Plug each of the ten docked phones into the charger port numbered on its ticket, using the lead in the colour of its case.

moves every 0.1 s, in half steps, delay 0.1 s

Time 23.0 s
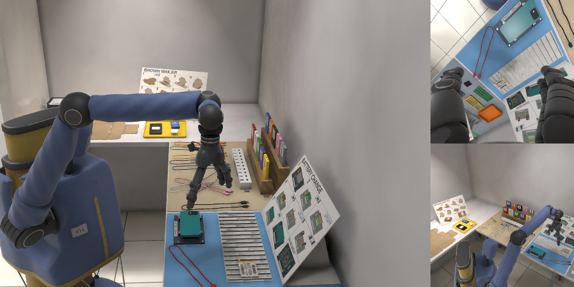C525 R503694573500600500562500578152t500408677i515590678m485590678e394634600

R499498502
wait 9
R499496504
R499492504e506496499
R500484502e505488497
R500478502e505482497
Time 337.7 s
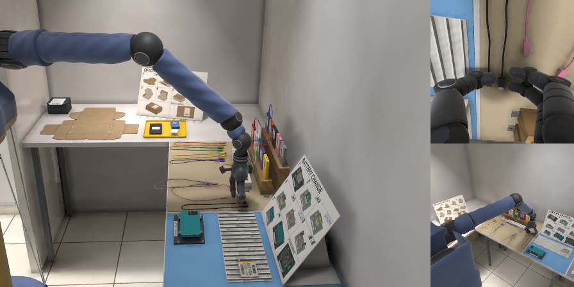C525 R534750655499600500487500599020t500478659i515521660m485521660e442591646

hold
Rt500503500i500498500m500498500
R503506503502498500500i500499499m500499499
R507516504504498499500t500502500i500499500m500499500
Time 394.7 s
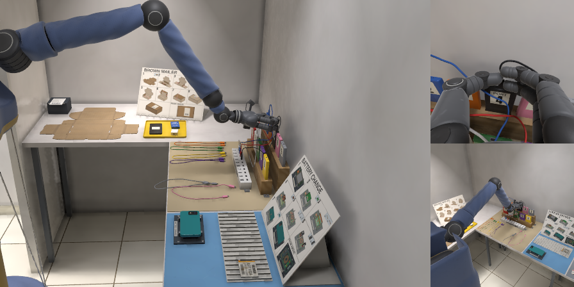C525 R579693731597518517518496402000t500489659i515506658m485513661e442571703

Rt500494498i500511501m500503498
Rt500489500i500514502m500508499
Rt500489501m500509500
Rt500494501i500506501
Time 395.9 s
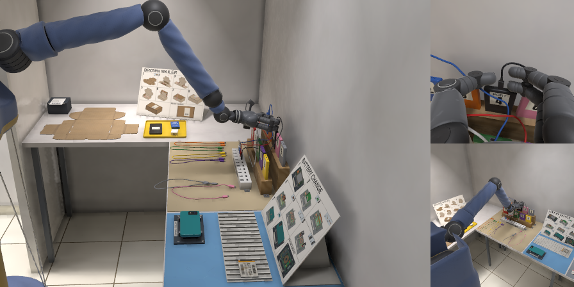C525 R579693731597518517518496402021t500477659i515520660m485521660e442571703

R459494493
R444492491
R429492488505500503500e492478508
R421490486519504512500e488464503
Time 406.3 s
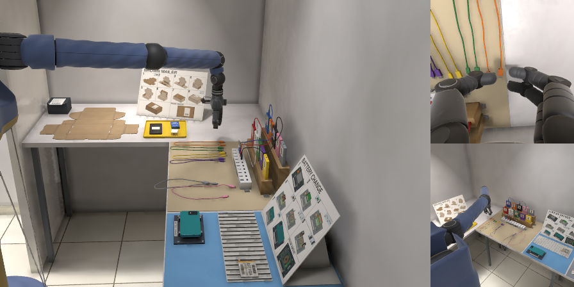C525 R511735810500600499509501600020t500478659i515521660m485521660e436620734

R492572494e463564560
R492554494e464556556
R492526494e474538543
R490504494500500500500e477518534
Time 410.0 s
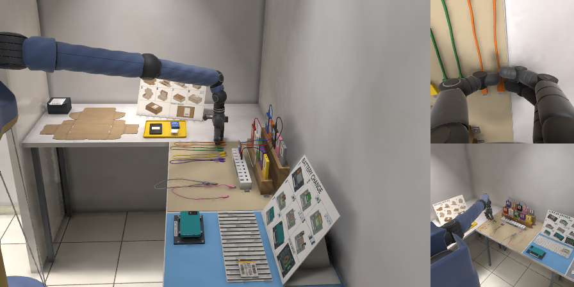C525 R513755810500600503508497600001t500486657i515504659m485515660e429634743

Rt500502500i500499500
Rm500496499
Rm500497499
hold
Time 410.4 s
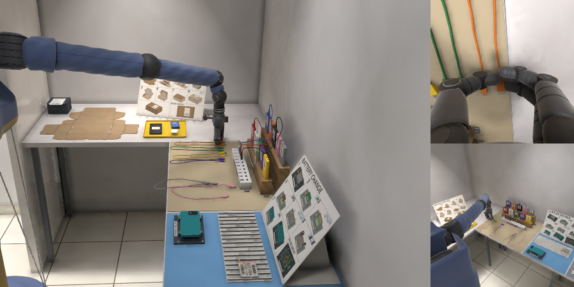C525 R513755810500600503508497600001t500486657i515504659m485514660e428634744

hold
R490484492
R488474493e494502510
R487460491500498500500t500502499i500498499m500497499e497500503
R487450491500490500500t500503499m500497499e505492488
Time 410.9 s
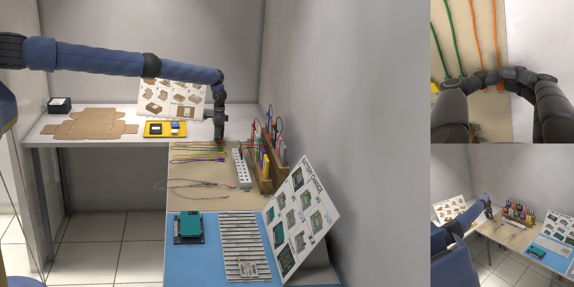C525 R514753810501600503508497600000t500486658i515504660m485513660e430633742

R489444488501472496500e522482464
R490442492502452491500
R493448487500444490500i500498499m500497499
R495454487497442488500t500504498i500497499m500496499
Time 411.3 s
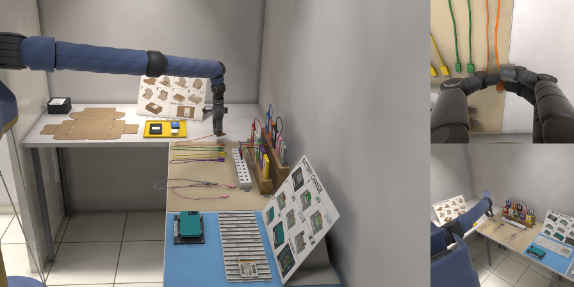C525 R513742809504600504487497599000t500486658i515503659m485513660e438626727

R497458480497444488500t500505497i500496498
R499462471497444488500t500506497m500495498
R501472463497444488500i500495497m500494497
R501478461495444487500t500507496i500495497m500493497
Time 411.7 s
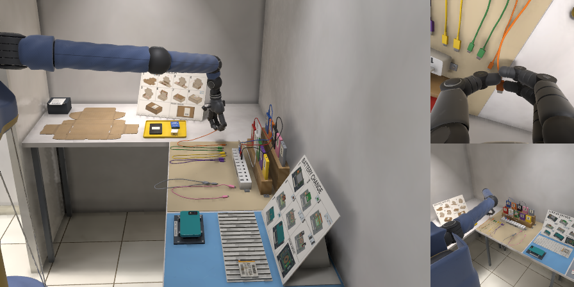C525 R513734805511599505447502585000t500487658i515503660m485513660e443619714

R502486458494444485500
R503490460492446483500
R501492461492446483500
R499494461490446484500
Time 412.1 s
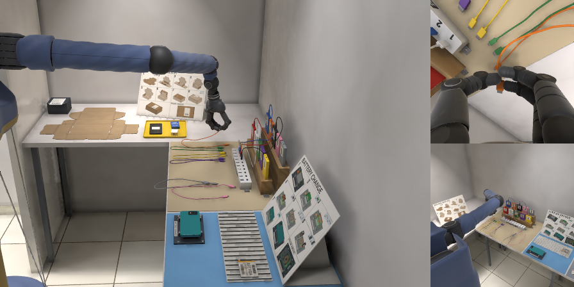C525 R515731797520598506417514555000t500487659i515502659m485513660e447615699

R500494457489446482500
R501494461489448480500
R502494458487450479500
R501496461484450477500
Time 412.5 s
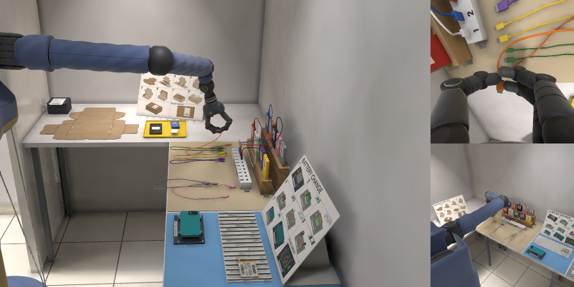C525 R516731788531595509406529516000t500487659i515502659m485513660e449612686

R501496461482450478500
R500496459482450476500
R502496456479452474500
R502494456479454472500
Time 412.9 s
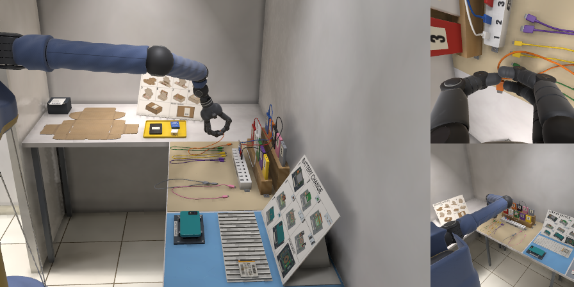C525 R517731780543590511414545476000t500487659i515502659m485513660e449610674

R500494459476456471500
R500496457476456471500
R499496455474458469500
R503498452472462468500
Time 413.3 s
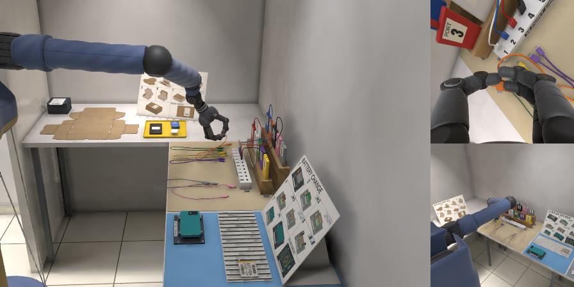C525 R518730771558581513439553441000t500487659i515501659m485513660e449607664

R501498454471464466500
R502496450471464464500e494492466
R502496448470468462500e494496468
R502496448470472460500e496494483
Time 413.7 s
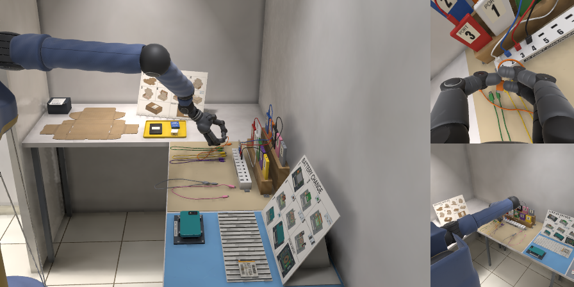C525 R520730761573567515473548417000t500487659i515501659m485513660e448604656

R502498450469474458500e498494492
R503502446469476458500e500496500
R504498450474482461500
R503498452477488466500
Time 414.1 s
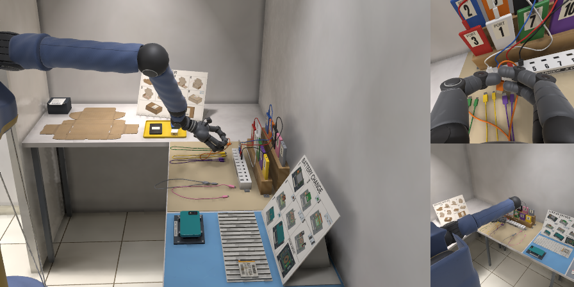C525 R522729750587547518503531405000t500487659i515501659m485513660e447602652

R502498456480490468500
R504498458482492469500
R508500457483494471500
R510502456485494471500
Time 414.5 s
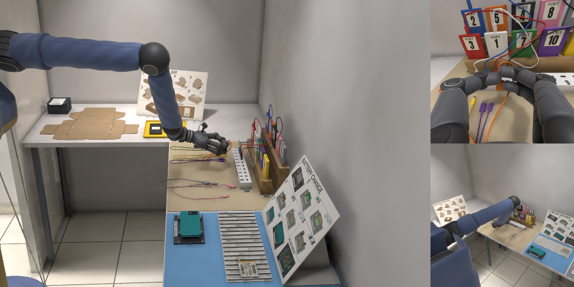C525 R523729741594529519515513402000t500487659i515501659m485513660e448603655

R516502457485496471500
R540508461485498471500
R562512468488498474500
R563514487494498483500
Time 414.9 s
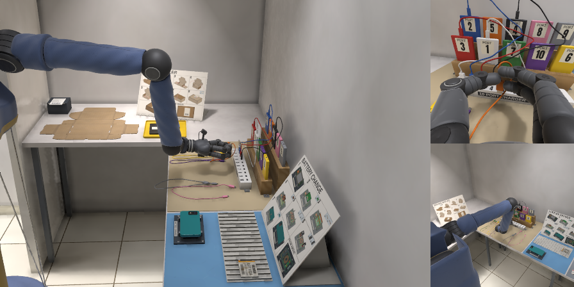C525 R529730732597512519519497402000t500487659i515501659m485513660e448611663

R549510500
R525502502
R504496501
Rt500507496i500497498m500494497
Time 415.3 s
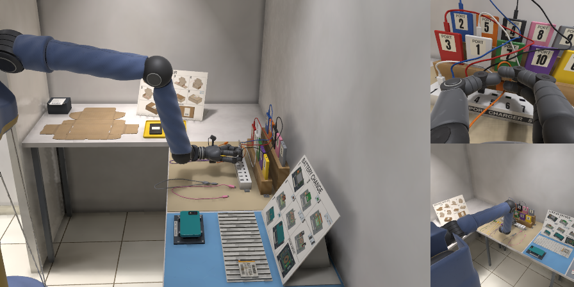C525 R540732730598505519520493402000t500487659i515501659m485513660e448617667

Rt500504497i500498499m500496498
Rt500504498i500499500m500496499
hold
R497498503
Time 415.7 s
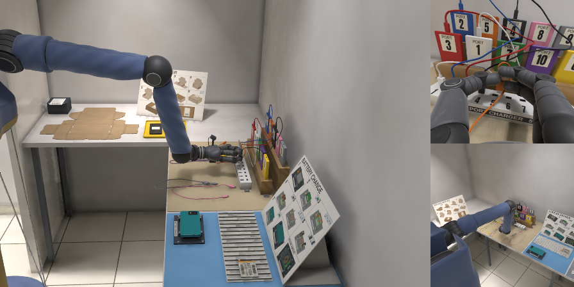C525 R540732730598505519520493402000t500487659i515501659m485513660e448617667

hold
hold
hold
hold
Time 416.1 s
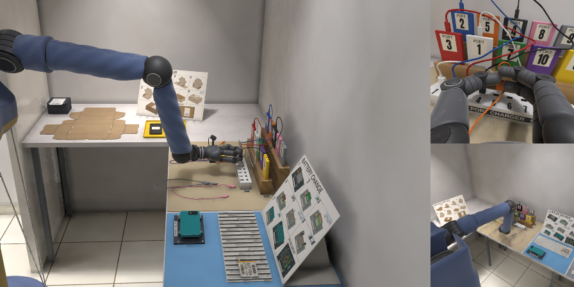C525 R540733731598505519520493402000t500487659i515502660m485512660e448618667

hold
hold
hold
hold
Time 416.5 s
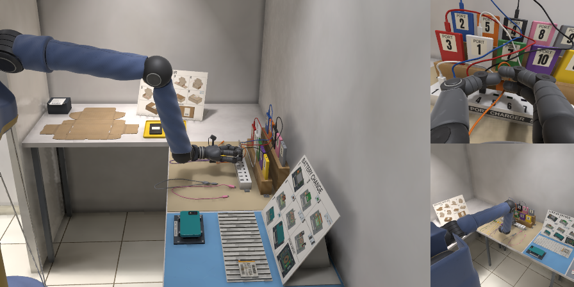C525 R540733731598505519520493402000t500487659i515502660m485512660e448618667

hold
hold
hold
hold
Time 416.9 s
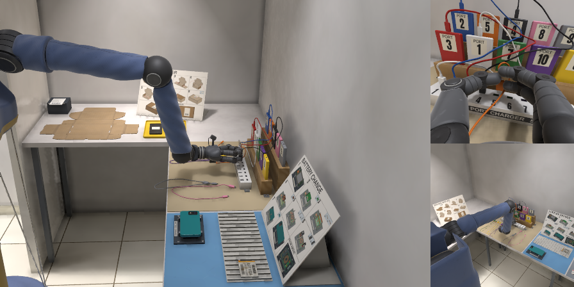C525 R540733731598505519520493402000t500487659i515502660m485512660e448618667

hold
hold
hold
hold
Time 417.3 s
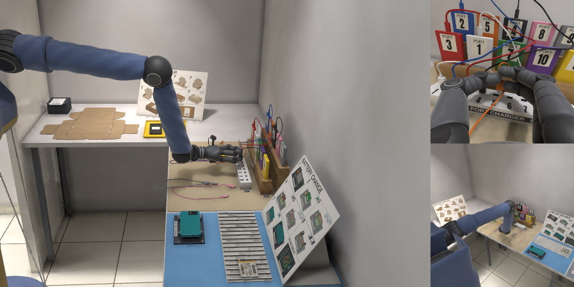C525 R540733731598505519520493402000t500487659i515502660m485512660e448618667

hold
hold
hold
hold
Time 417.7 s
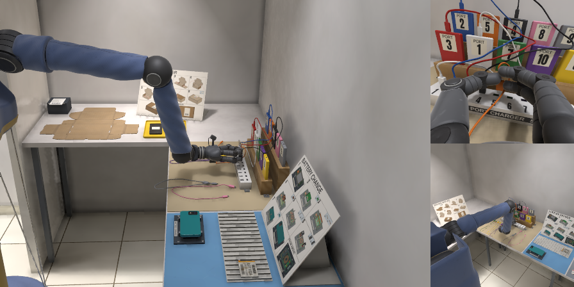C525 R540733731598505519520493402000t500487659i515502660m485512660e448618667

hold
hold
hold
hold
